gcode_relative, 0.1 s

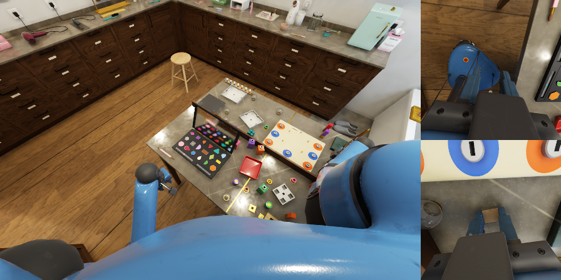R 312 -738 16, 0 0 -100, 73 -68 0, 29. L 347 161 94, 11 -3 -99, 57 -82 9, 37. Base. Camera 98 -13 825, 53 -10 -84, -18 -98 0

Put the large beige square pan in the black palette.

T1 G91 G1 X0.0 Y0.0 Z0.0 A0.0 B0.0 C0.0 S25.7
